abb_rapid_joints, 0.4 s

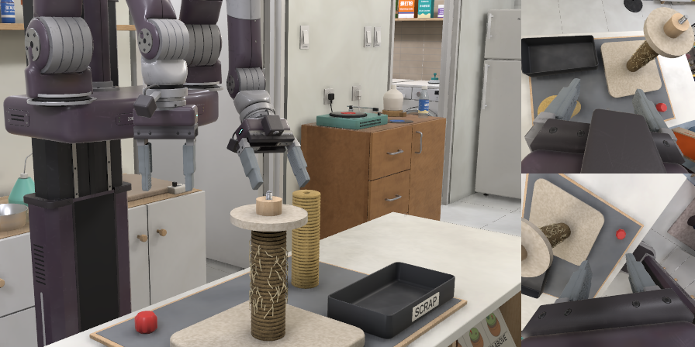R joints 9 4 51 92 0 32 -135, 396 -243 270, 1 0 -100, -81 -59 -1, 58. L joints -27 26 34 115 0 -37 6, 447 -7 241, 60 -30 -74, -39 -92 6, 90. Torso joints 830. Base. Camera 1158 -997 508, -59 78 -20, 79 61 0
T_ROB_R: MoveAbsJ [9.0,4.1,51.1,92.3,-0.1,31.8,-134.9], vmax, fine, tool0;
T_ROB_R: g_MoveTo 57.7;
T_ROB_L: MoveAbsJ [-26.8,26.4,34.0,114.8,-0.1,-37.5,5.5], vmax, fine, tool0;
T_ROB_L: g_MoveTo 90.0;
Set_torso [830.2];
Set_base [0.0,0.0,0.0];

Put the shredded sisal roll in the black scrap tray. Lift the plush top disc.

T_ROB_R: MoveAbsJ [2.8,18.2,41.0,75.4,0.0,45.0,-134.7], vmax, fine, tool0;
T_ROB_L: MoveAbsJ [-31.0,39.0,41.4,103.1,-0.3,-62.8,3.4], vmax, fine, tool0;
Set_base [0.0,-0.1,0.0];
